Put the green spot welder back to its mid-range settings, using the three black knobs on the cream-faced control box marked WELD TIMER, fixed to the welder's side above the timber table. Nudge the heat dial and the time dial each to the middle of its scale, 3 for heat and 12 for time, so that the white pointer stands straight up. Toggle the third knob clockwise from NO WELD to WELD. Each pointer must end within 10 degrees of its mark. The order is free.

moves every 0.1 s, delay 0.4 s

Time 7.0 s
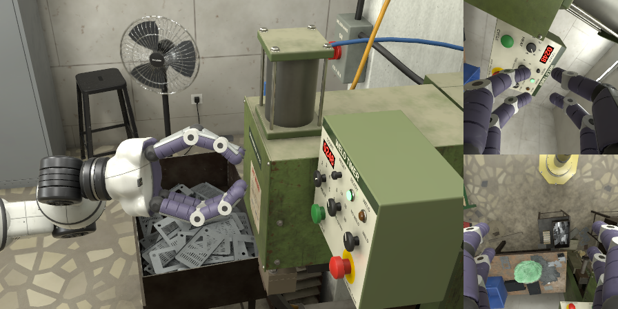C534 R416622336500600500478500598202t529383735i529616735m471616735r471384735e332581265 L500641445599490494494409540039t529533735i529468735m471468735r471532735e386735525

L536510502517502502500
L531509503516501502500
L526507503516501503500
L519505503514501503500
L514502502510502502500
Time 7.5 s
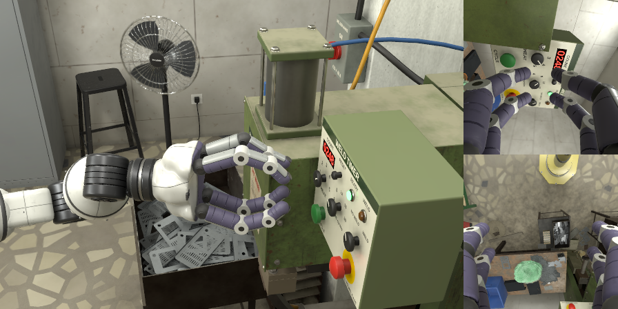C534 R416622336500600500478500598202t529383735i529616735m471616735r471384735e332581266 L523649445600499490499400505039t529533735i529468735m471468735r471532735e387723529

L510501501506501501500
L507501501t500495500i500505500m500505500r500495500
L505500500
L503500500t500495500i500505500m500505500r500495500
L502500500t500495500i500505500m500505500r500495500
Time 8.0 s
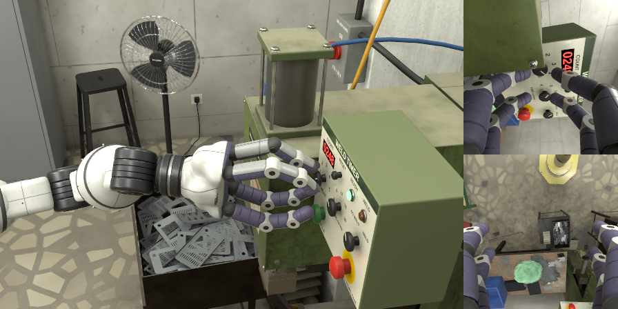C534 R416622336500600500478500598202t529383735i529616735m471616735r471384735e332581266 L533651446599505489503401483039t529533735i529468735m471468735r471532735e388714530

Lt500498499i500503499m500503499r500497499
L502500500t500493497i500512496m500511496r500489496
Lt500487494i500521492m500519492r500481492
L502499500496501499500t500483493i500525490m500522491r500478491
L502498500492501499500i500525490
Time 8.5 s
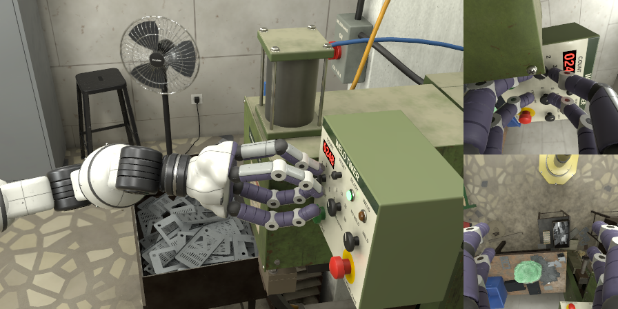C534 R416622336500600500478500598202t529383735i529616735m471616735r471384735e332581265 L535652447599505489503402482027t529526735i529473735m471474735r471526735e388713530

L501497500488500498500t500483494i500526490e502517492
L501497500484500497500t500484494i500524491m500508497r500492497
L502496500482500496500t500485495i500523492m500507498r500493498
L502497500482500496500t500486495i500522492m500506498r500494498
L501497500483499497500t501487495i500521492m500505498r500495498
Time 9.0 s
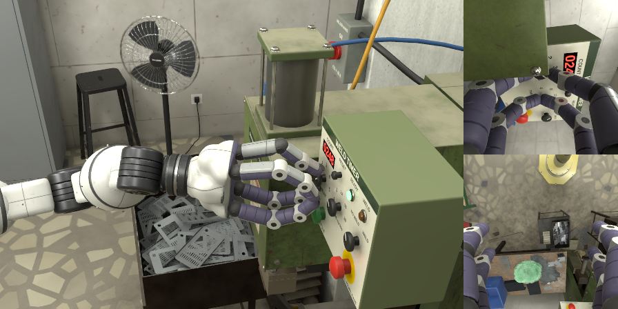C534 R416622336500600500478500598202t529383735i529616735m471616735r471384735e332581265 L536651447599504489502400491024t529524733i529474734m471490728r471510728e388715529

L502497500482499497500t501488496i500520494m500504499r500496499
L502497500482500496500t500489496i500518494m500503499r500498499
L501497500483500496500i500517494m500502499
L502497500483499496500t500491497i500516495m500501500r500499500
L502497500482499496500i500515495m500499500r500500501e503526475
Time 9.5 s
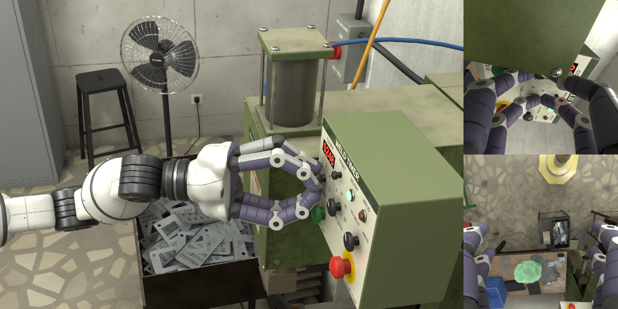C534 R416622336500600500478500598202t529383735i529616735m471616735r471384735e332581265 L535649447599494490498404528024t530524734i529474734m471489729r471511729e390729521

L501497501482500496500
L501497501483500496500t500492497i500514495r500501500
L502499500490499497500m500499501
Li500513496r500501500
Li500514495
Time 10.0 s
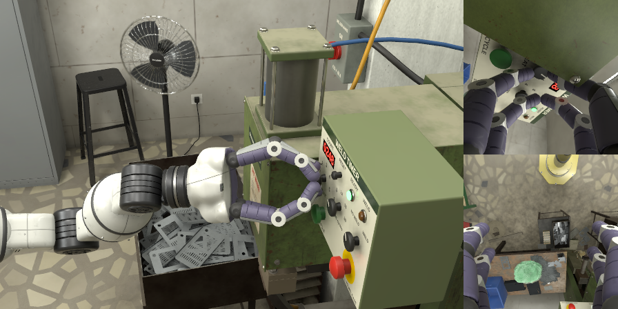C534 R416622336500600500478500598202t529383735i529616735m471616735r471384735e332581265 L535647448599487493493417555024t530524734i529474734m471488730r471512730e391739513

Lt500491497i500515495m500502499r500499499
Lt500493498i500511497m500501499r500499500
L501499499t500498499i500504499
L499499499499501500500t500501500i500499500m500498501r500502501
L496499499t500503500i500497500m500496501r500504500
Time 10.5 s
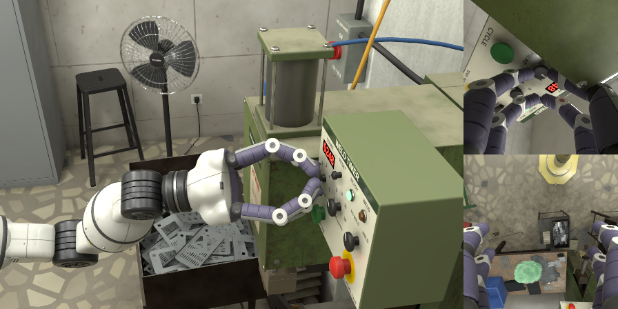C534 R416622336500600500478500598202t529383735i529616735m471616735r471384735e332581265 L535646448599484495490424564024t529525734i529474734m471487731r471513730e391745507

L493500498t500505500i500495500m500494501r500506500
L488500495498500499500t500506500i500494500m500486502r500513502e498510494
L486500492494501498500t500504500i500497500m500486503r500514503
L489499487489501497500m500489502r500512503
L493499485485501495500m500494502r500507502
L498499481483501494500
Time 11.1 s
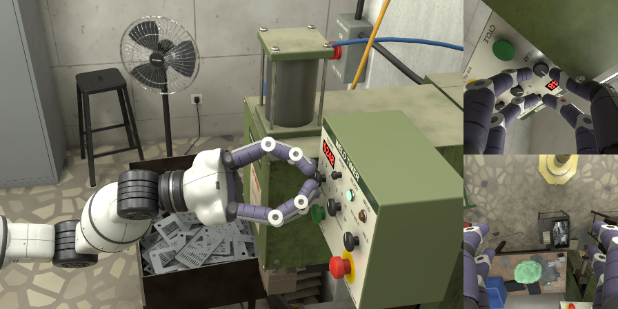C534 R416622336500600500478500598202t529383735i529616735m471616735r471384735e332581265 L532646447598483495491425566035t529531734i529469734m471480731r471519731e391747506

L501499483482501494500m500498501r500502501
L502499482482501494500
L502500483482500494500m500499500
L502500483482500493500
L503501483482500493500i500499500e493521436
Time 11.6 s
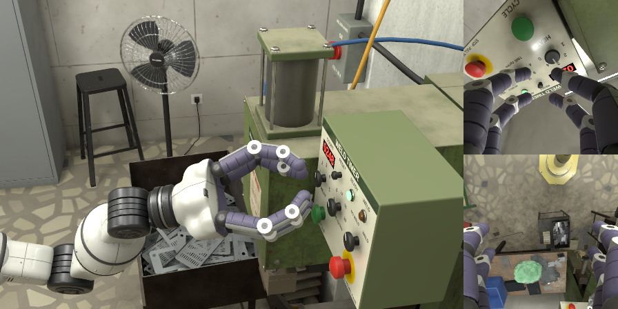C534 R416622336500600500478500598202t529383735i529616735m471616735r471384735e332581265 L529645439597476496489444582038t529532734i529468734m471469734r471531734e390756494

L506501486482499493500
L509502490482498494500
L511501495484499494500
L512502499486499495500
L510502502491499497500
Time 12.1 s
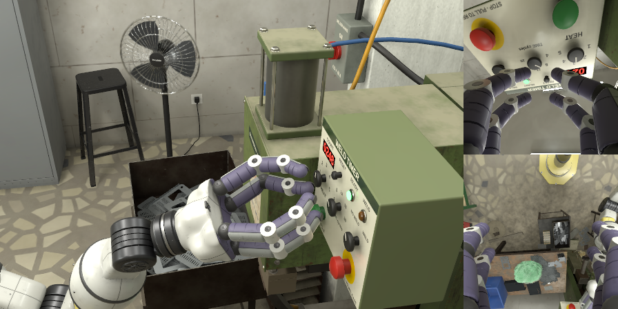C534 R416622336500600500478500598202t529383735i529616735m471616735r471384735e332581266 L530644431594465504488476596039t529532734i529468734m471468734r471532734e389766466

L507501500t500495500i500505500m500505500r500495500
L504500501t500491500i500509500
L503500501t500496500i500504500
L503501500t500496500i500505500m500505500r500495500
L503501500t500500501i500501500m500501500r500499500
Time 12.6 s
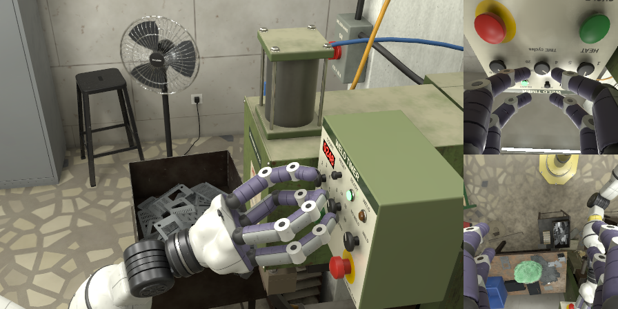C534 R416622336500600500478500598202t529383735i529616735m471616735r471384735e332581265 L536644430591460513486500599037t529531734i529468734m471469734r471531734e386768441

Lt500494498i500508497m500507497r500493497
L503500500501500500500t500488496i500517494m500515494r500485494
L503501499504500500500t500485494i500521492m500519493r500481493
L502501498508500501500t500485494i500521492m500515494r500485494
L503501498512501502500t500486495i500519493m500506498r500494498
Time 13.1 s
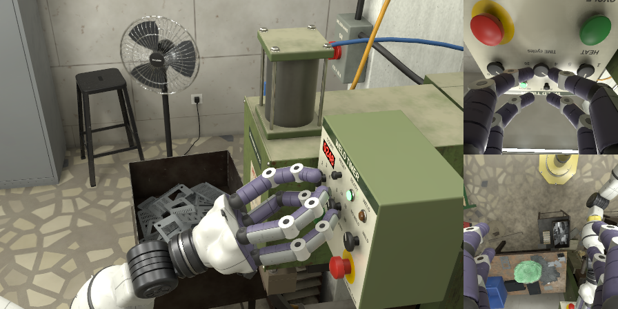C534 R416622336500600500478500598202t529383735i529616735m471616735r471384735e332581265 L537644430591460513485500599026t529526735i529474734m471475734r471525734e386767441

L503501498516501502500t500488495i500516494m500502499r500498499
L503501498518501502500t500489496i500515495m500501500r500499500
L503501498518501503500t500490496i500514495m500499500r500501500
L503501498519502503500i500513495
L502502498519502503500
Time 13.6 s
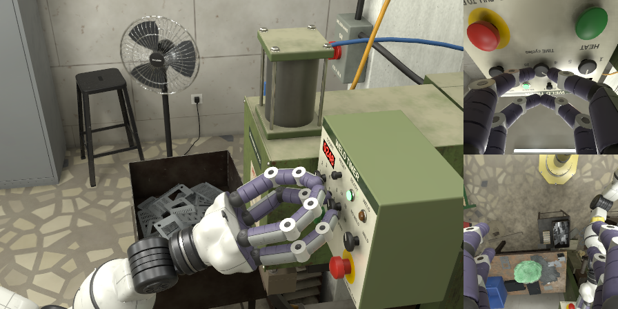C534 R416622336500600500478500598202t529383735i529616735m471616735r471384735e332581265 L537644429591460507484482597022t530524734i529477733m471489729r471511729e389767454

L502502499519502503500m500501500r500499500
L503502499518502503500t500489496i500515494m500502499r500497499e504476551
L502502499518502504500t500488496i500516494m500503499
L502502499519502504500
L502502499519502504500
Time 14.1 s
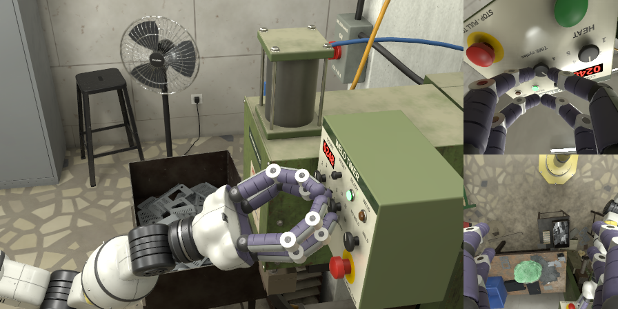C534 R416622336500600500478500598202t529383735i529616735m471616735r471384735e332581265 L537645427593464496485454587022t530525734i529477733m471488729r471512729e392761475

L502502500517502503500i500515495
L502502501511502502500
Lt500490496i500514495m500501500r500499500
Lm500500501r500501500
Lt500491496i500513495m500499500
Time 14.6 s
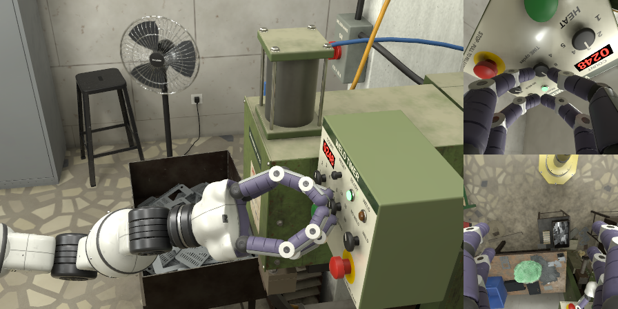C534 R416622336500600500478500598202t529383735i529616735m471616735r471384735e332581265 L537646426595472486489427567022t530524734i529476733m471488729r471511729e393748498

Lt500493498i500510497
L501501501t500498499i500503499
L500500501t500501500i500499500
L497500501t500503500i500497500m500497500r500503500
L493500499t500505500i500495500m500495501r500505501
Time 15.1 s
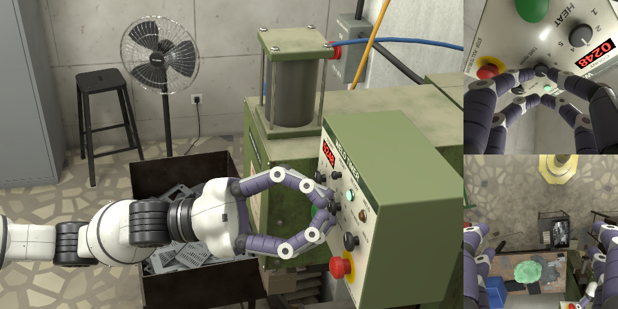C534 R416622336500600500478500598202t529383735i529616735m471616735r471384735e332581265 L537647426595474483490423563022t530524733i529476733m471488729r471512729e393743505

L488499495495500500500t500507500i500493500m500487503r500513503e499514487
L486498491489499500500t500504501i500495501m500486504r500514504e500523472
L489498487485498499500m500488504r500512504
L494498485483498498500m500493503r500508503
L498498484483498498500m500496501
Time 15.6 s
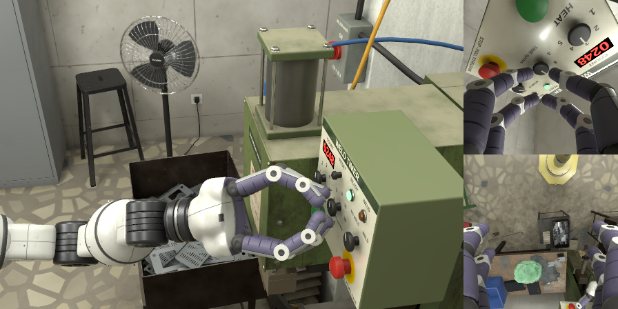C534 R416622336500600500478500598202t529383735i529616735m471616735r471384735e332581265 L535646426595474483491423563031t529529734i529472734m471484730r471516730e392743506

L501498484483497498500t500501500
L502499484483497498500m500498500r500502500
L502499485483497498500r500501500
L502499485482498499500
L502499484482498499500
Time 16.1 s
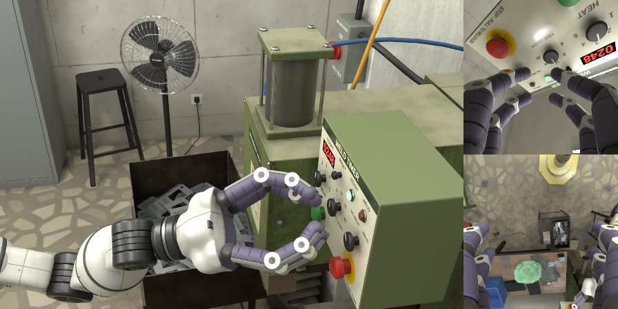C534 R416622336500600500478500598202t529383735i529616735m471616735r471384735e332581265 L531645419595470492490444582038t529532735i529468735m471469734r471531734e393755486

L502498485483498499500
L502499486483498499500
L506500488483498499500
L510500490483498499500e498492463
L512500495484499499500e503488481
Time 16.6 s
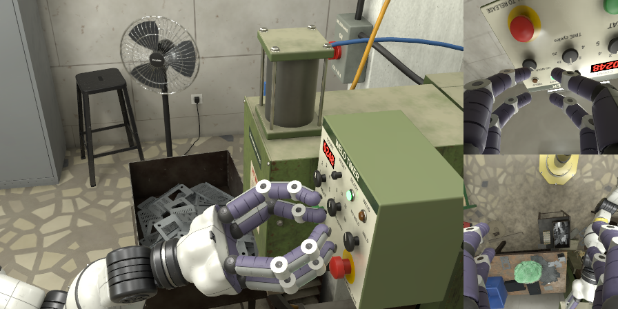C534 R416622336500600500478500598202t529383735i529616735m471616735r471384735e332581266 L533644411595468504487474596039t529533735i529468735m471468734r471532735e392761457

L513500500487499499500e506487495
L510500502493500500500e507489505
L507500502t500495500i500505500m500504500r500495500e506493510
L504500501e505495509
L503500500500500500500t500495500i500505500m500504500r500495500e503497505
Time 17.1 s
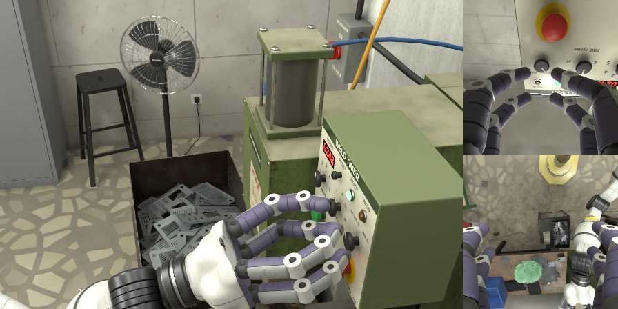C534 R416622336500600500478500598202t529383735i529616735m471616735r471384735e332581265 L538644407594469516485506599039t529533735i529468735m471468734r471532735e392757437

L503500500t500495500i500505500m500504500r500495500e501498501
Lt500499500i500504500m500504500r500496500
L502500501i500503500m500504500
L503500500t500496498i500505498m500504498r500496498
L502500499504500501500t500490496i500512495m500510496r500489495
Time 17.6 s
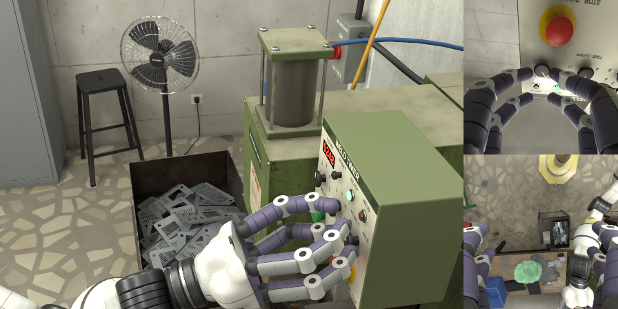C534 R416622336500600500478500598202t529383735i529616735m471616735r471384735e332581265 L541644408594469517485509599027t529527735i529474735m471472734r471526735e394755439

L502500499509500502500t500485495i500517493m500515494r500483493
L502501498514501502500t500484494i500520492m500516494r500484494
L501501497517501502500t500484494
L502501497518501503500t500486495i500519493m500505498r500495498
L502501497519501503500t500487496i500517494m500503499r500497499
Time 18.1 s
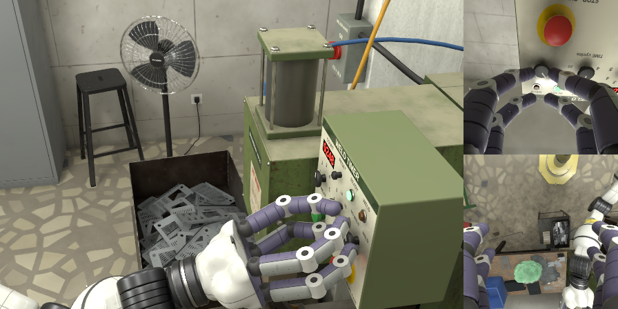C534 R416622336500600500478500598202t529383735i529616735m471616735r471384735e332581265 L541644408594470516485504599023t529526734i529477734m471481731r471517731e394754440

L502501497519501503500t500489496i500515495m500501500r500499500
L502502497519501503500i500514495m500500501r500500501
L502502498519502503500t500491497i500512496m500499501r500501501
L502502498519502503500i500511496m500498500r500502500
L501502498519502503500t500492498i500510497m500497501r500503501
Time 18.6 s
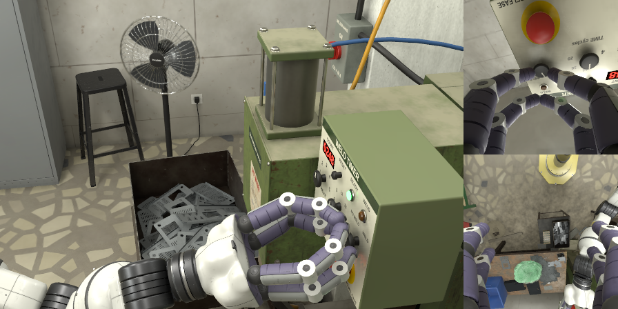C534 R416622336500600500478500598202t529383735i529616735m471616735r471384735e332581265 L541644406595471506485471595022t529525734i529477734m471488729r471510729e397751454

L502502498519501504500t500493498i500509497m500497501r500504501
L502502498519501504500m500497501
L502502499519502504500t500494497i500509497
L502502499519502504500i500508497m500498500
L501502499519501504500t500494498i500509497m500499500
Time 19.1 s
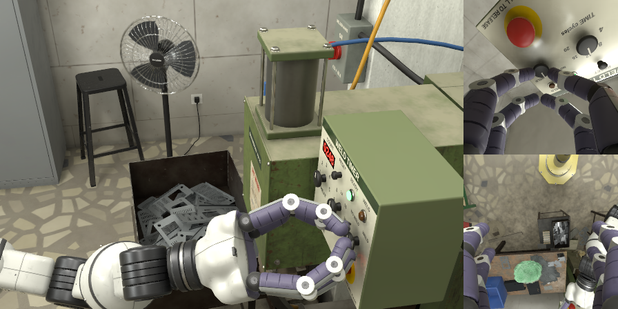C534 R416622336500600500478500598202t529383735i529616735m471616735r471384735e332581265 L542645403597476496487437576023t529525735i529476734m471484731r471513730e400742475

L501502499519501503500t500492497i500512496m500503499r500497499
L501502500518502503500t500489496i500516494m500507497r500494497
L501501501511502503500
Li500517495r500496499
Lt500490497i500516495m500502500
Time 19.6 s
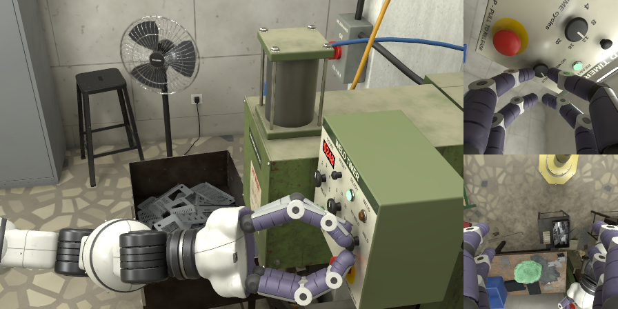C534 R416622336500600500478500598202t529383735i529616735m471616735r471384735e332581265 L542647402598484489492413549023t530524734i529475734m471483731r471515731e402729488

Lr500499500
Lt500493498i500512496m500501500
L500500501t500498499i500504499
L499500501t500501500i500499500m500499500r500501500
L496499500t500503500i500497500m500497500r500503500
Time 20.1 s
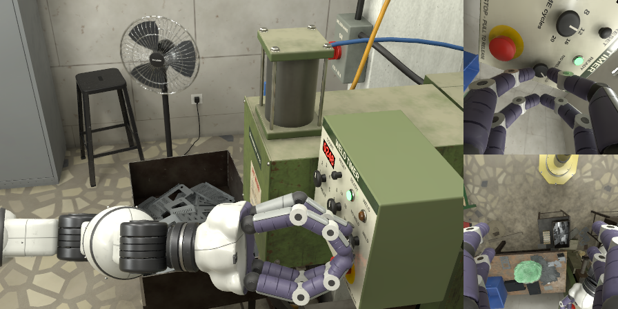C534 R416622336500600500478500598202t529383735i529616735m471616735r471384735e332581265 L542648402598488486495409541022t529524734i529475734m471487730r471511729e402725492

L492499499t500505500i500495500m500495500r500505500
L485500498t500507500i500493500m500487502r500515503
L478500496t500504500i500496500m500487504r500515504
L470500494500498501500t500514500i500486500m500477504r500525504e499507498
L463499492500496502500t500524500i500477500m500470502r500531502
L457498491500494502500i500479500m500475501r500525501
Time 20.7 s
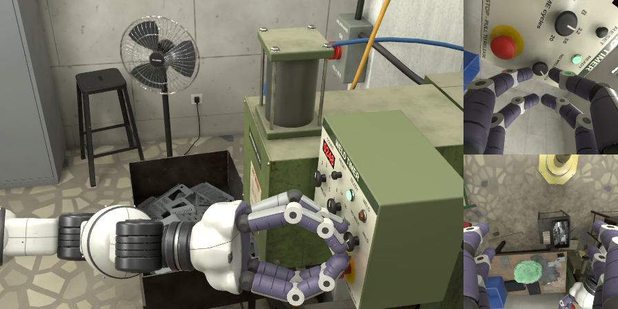C534 R416622336500600500478500598202t529383735i529616735m471616735r471384735e332581265 L539648402598488486495409541031t529529734i529471734m471483730r471515729e402725493

L455498490500492503500
L456499490499492504500r500505500
L458498490499493504500m500498500
L465498492500494503500
L475499494500495502500
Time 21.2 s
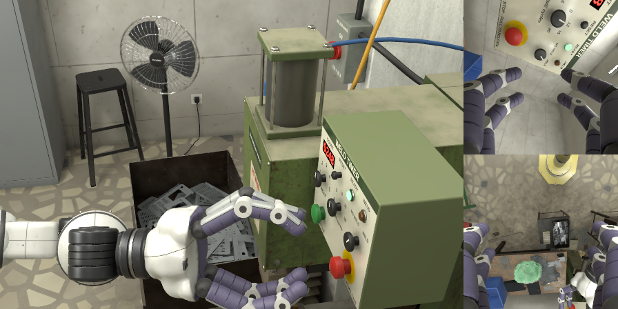C534 R416622336500600500478500598202t529383735i529616735m471616735r471384735e332581265 L517648398599490493494409541083t529555734i529446735m471447734r471553734e402728492

L488500497500497502500
L497500499
hold
hold
hold
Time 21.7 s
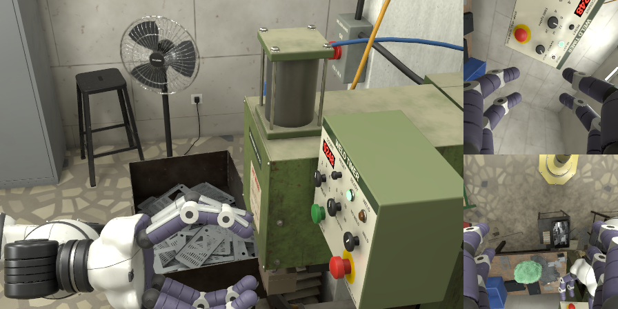C534 R416622336500600500478500598202t529383735i529616735m471616735r471384735e332581265 L501647395600494501494409541084t529555734i529445735m471445734r471554734e403726486

hold
hold
hold
hold
hold
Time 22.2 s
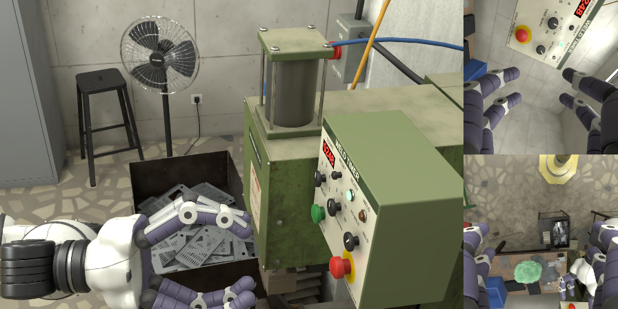C534 R416622336500600500478500598202t529383735i529616735m471616735r471384735e332581265 L501647395600495502495409541084t529555734i529445735m471445734r471554734e404726485

hold
hold
hold
hold
hold
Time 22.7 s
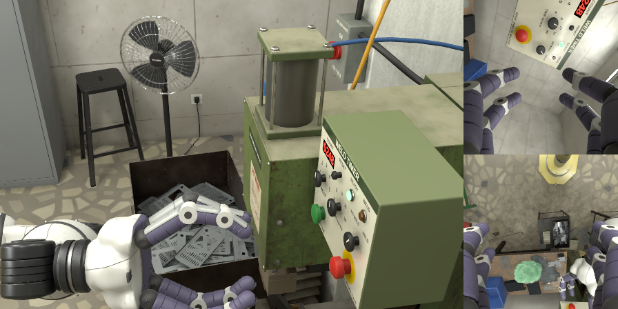C534 R416622336500600500478500598202t529383735i529616735m471616735r471384735e332581265 L501647395600495502495409541084t529555734i529445735m471445734r471554734e404726485

done
